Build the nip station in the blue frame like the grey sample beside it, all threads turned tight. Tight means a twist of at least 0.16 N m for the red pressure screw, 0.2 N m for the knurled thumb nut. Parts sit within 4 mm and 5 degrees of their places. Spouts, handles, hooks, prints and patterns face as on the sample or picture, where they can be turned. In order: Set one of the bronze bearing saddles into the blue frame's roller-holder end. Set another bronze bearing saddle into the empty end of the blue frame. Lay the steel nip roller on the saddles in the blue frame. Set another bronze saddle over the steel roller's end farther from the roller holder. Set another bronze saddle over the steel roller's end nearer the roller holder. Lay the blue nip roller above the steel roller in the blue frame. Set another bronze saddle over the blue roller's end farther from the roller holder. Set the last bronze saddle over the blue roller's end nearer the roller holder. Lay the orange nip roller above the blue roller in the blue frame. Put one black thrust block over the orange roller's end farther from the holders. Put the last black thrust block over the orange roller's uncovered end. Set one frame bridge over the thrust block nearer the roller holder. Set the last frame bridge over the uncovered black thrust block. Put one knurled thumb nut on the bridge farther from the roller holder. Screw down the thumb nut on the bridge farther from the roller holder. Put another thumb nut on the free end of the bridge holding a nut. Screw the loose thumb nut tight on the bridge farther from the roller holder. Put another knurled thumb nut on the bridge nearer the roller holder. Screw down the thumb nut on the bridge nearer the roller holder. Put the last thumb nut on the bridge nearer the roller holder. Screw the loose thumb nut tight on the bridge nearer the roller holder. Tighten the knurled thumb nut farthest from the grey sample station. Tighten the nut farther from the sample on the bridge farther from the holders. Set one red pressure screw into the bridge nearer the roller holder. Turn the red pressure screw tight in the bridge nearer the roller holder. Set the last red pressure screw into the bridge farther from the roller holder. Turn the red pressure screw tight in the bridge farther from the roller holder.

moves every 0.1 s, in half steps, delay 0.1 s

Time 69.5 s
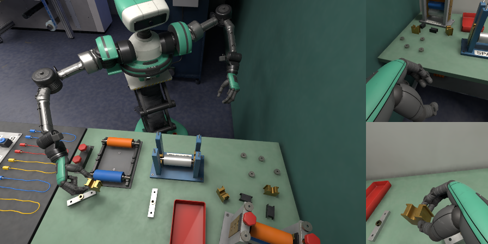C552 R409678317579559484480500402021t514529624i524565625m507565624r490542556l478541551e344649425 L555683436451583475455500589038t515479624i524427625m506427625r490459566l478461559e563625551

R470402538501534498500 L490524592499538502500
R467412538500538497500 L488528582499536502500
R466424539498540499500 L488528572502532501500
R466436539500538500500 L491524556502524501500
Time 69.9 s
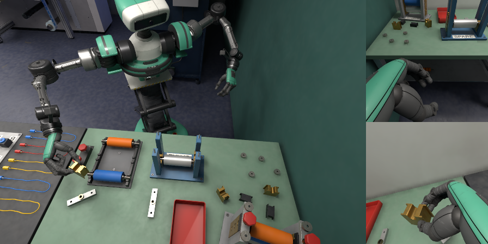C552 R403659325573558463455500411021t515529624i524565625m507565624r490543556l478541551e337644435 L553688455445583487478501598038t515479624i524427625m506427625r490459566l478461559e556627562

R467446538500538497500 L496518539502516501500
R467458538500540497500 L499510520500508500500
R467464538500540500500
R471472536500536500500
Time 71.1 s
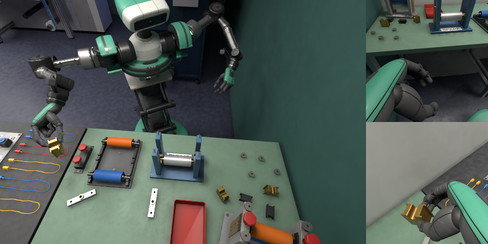C552 R389644339544557431416500446021t515529624i524565625m507565624r490543556l478541551e333643443 L552691462444583493488500599038t515479624i524427625m506427625r490459566l478461559e553628565

B501503504
B504511516
B508522532
B512533546
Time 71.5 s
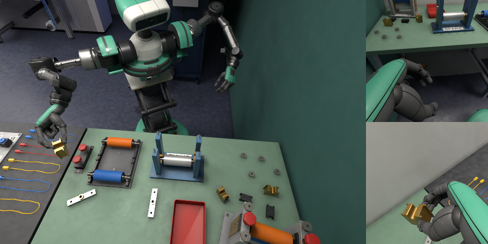C552 R396645337547557433417501443021t515529624i524565625m507565624r490543556l478541551e336643441 L555691466445583491485500599038t515479624i524427625m506427625r490459566l478461559e554628568

B515541557
B516547566
B516550570
R498494506 B516550570
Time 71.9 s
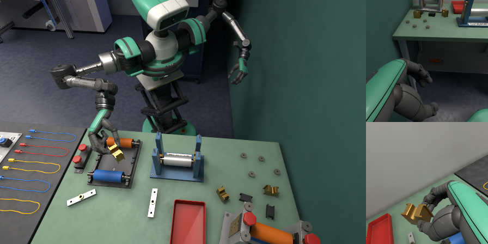C552 R448645333558558442429500429021t515529624i524565625m507565624r490543556l478541551e366643426 L582692489447583482467500594038t515479624i524427625m506427625r490459566l478461559e560628587

R498494506498502499500 B515546566
B514541559
R494498500498500499500 B512533547
B509524534
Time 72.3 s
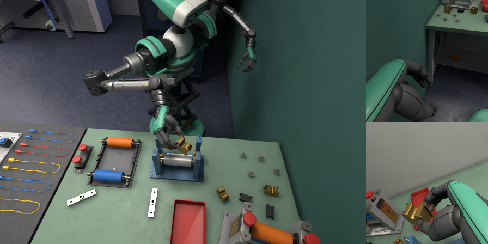C552 R502644340567557454443500418021t515529624i524565625m507565624r490543556l478541551e405643414 L603692518451582471450500587038t515479624i524427625m506427625r490459566l478461559e563628611

R489498498 B504512519
hold
hold
hold
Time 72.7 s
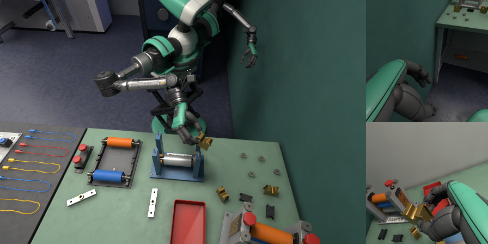C552 R514644344570557457447500415021t515529624i524565625m507565624r490543556l478541551e418643412 L606692526453582469446500584038t515479624i524427625m506427625r490459566l478461559e562628619

hold
hold
hold
hold
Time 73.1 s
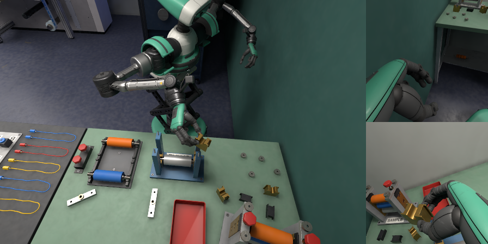C552 R514644343570557457447500415021t515529624i524565625m507565624r490543556l478541551e417643413 L606692525453583469446500584038t515479624i524427625m506427625r490459566l478461559e562628619

hold
hold
hold
R500490503
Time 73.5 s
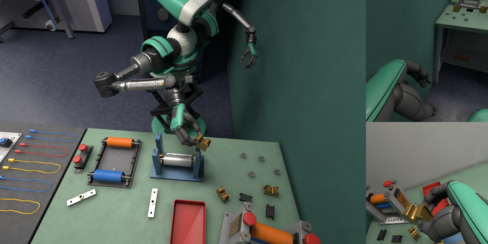C552 R513644343570557457447500415021t515529624i524565625m507565624r490543556l478541551e417643413 L606691525453583469446500584038t515479624i524427625m506427625r490459566l478461559e562628619

R500480503
R499466502
R499460502
R500464500i498484495m499486495
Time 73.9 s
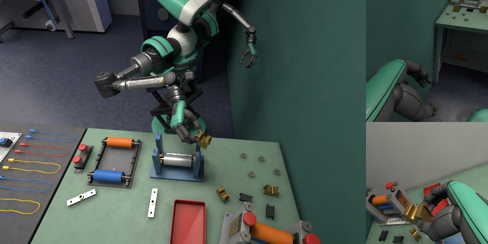C552 R513640343570557457447500415021t515529624i524565625m507565624r490543556l478541551e418643412 L606691525453583469446500584038t515479624i524427625m506427625r490459566l478461559e562628619

R502476501
R499486502
hold
hold
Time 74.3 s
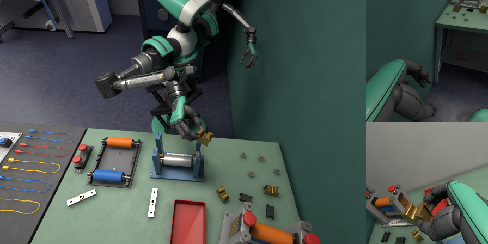C552 R513635343570557457447500415021t515529624i524565625m507566625r490543556l478541551e420642411 L606691525453583469446500584038t515479624i524427625m506427625r490459566l478461559e562628619

hold
L497490497
L492478493
L486460485
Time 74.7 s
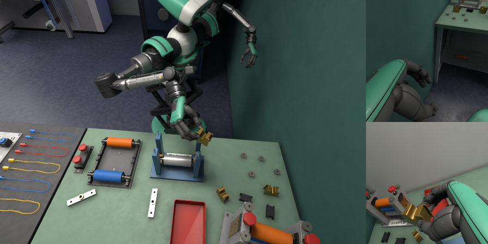C552 R513635343570557457447500415021t515529624i524565625m507566625r490543556l478541551e420642411 L606690525453583469446500584038t515479624i524427625m506427625r490459566l478461559e562628619

L480442477
L475426471
L471416467
L469412465
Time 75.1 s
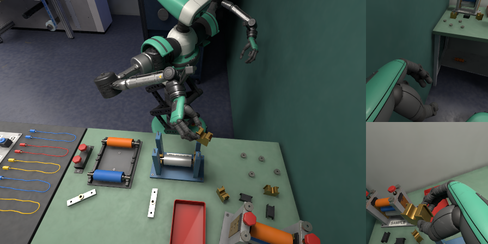C552 R513636343570557457447500415021t515529624i524565625m507566625r490543556l478541551e420642411 L601677519453583470446500584038t515479624i524427625m506427625r490459566l478461559e560626619

L469410465
L469410465
L471412467e515492492
L474422469
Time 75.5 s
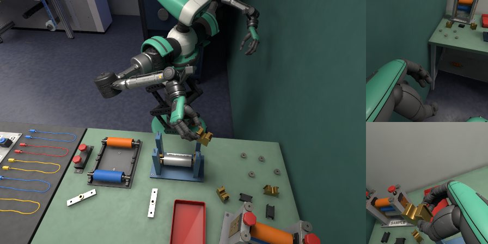C552 R513636343570557457447500415021t515529624i524565625m507566625r490543556l478541551e420642411 L595657512453583470446500584038t515479624i524427625m506427625r490459566l478461559e560624618

L478434473
L484454481
L489472491
L495486496
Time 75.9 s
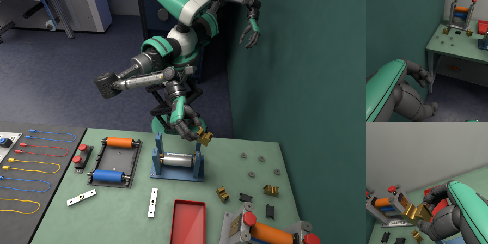C552 R513636343570557457447500415021t515529624i524565625m507566625r490543556l478541551e420642411 L590645506453583470446500584038t515479624i524427625m506427625r490459566l478461559e564623616

hold
hold
hold
R499492502 L500496503
R497482503e499482502 L497484503497500500500e507502504
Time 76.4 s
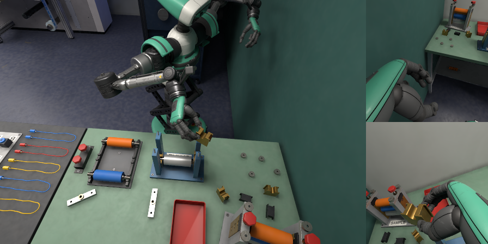C552 R513636343570557457447500415021t515529624i524565625m507566625r490543556l478541551e420642411 L590644506453583470446500584038t515479624i524427625m506427625r490459566l478461559e565623616

R497466503e496464505 L497470503e513496506
R499452504e496448505 L497458503e516480503
R499448504498500499500e499450502 L497450503e518474500
R499442502e500452500 L499444502e517472499
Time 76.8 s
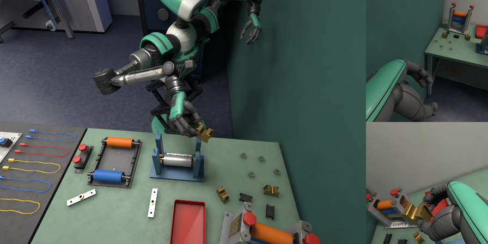C552 R513629343570557457447500415021t515529624i524565625m507566625r490543556l478541551e419636411 L590638506453582469446501584038t515479624i524427625m506427625r490459566l478461559e567622617

R499448502e500454500 L500448500e514468499
R500458500e499454502 L503456500e508464499
R500456500501500498500e500454500 L500460500e507462501
R499456502e500456500 L499458502e506462500
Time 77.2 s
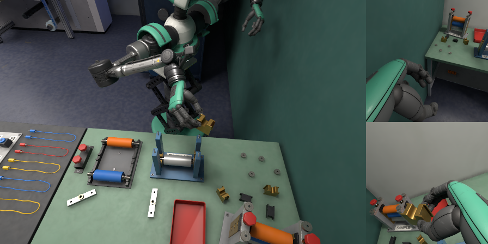C552 R513618343570556456447500415021t515529624i524565625m507566625r490543556l478541551e419625411 L590626506453582469446501584038t515479624i524427625m506427625r490459566l478461559e570615617

R499456502e500458500 L500458500e506464500
R502460501e501460498 L502462501e506464500
R502460501e503462500 L502462501e506464500
R500464500e500464500 L503464500e504466498
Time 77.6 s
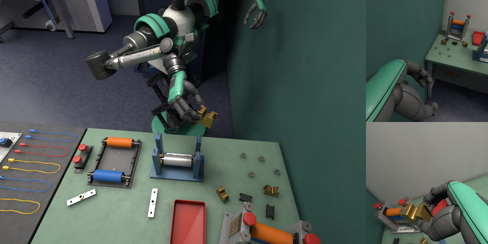C552 R513609343570556457447501415021t515529624i524565625m507566625r490543556l478541551e420616411 L590617506453583469446501584038t515479624i524427625m506427625r490459566l478461559e572607617

R500474500e499466502 L501472498e503466500
R500484500500500500500e497470503 L500486500e499468502
Rt506531486e499486502 L499496502502500501500e500484503
R499498502
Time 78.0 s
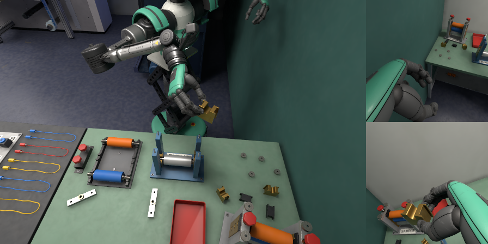C552 R513603343570557457447500415021t515529624i524565625m507566625r490543556l478541551e419609411 L590611506453583469446501584038t515479624i524427625m506427625r490459566l478461559e572600617

L500500500500500500500
hold
hold
B501500498
